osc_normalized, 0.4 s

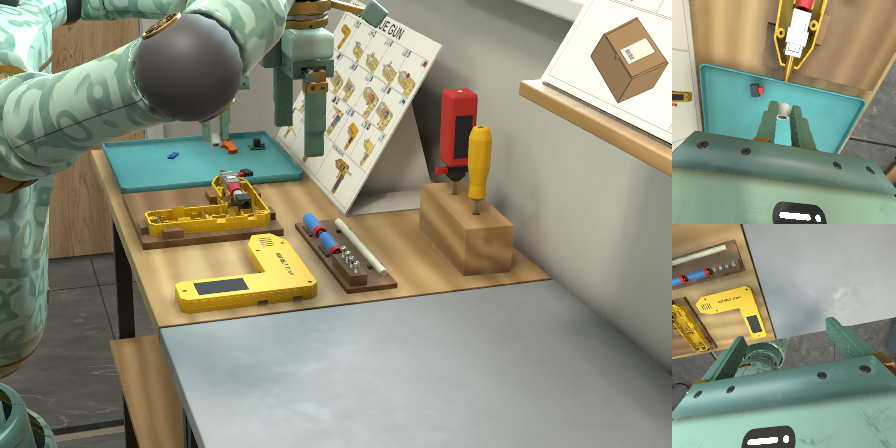R 441 -262 261, 0 1 -100, 0 -100 -1, 110. L 470 315 89, 0 -9 -100, -100 1 0, 19. Base. Camera 95 -1418 616, 30 88 -36, 95 -32 2

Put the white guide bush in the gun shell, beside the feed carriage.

[0.000, 0.000, 0.000, 0.000, 0.000, 0.000, -1.00, 0.001, -0.599, -0.006, -0.560, 0.008, -0.003, 0.72, 0.000, 0.000, 0.000]
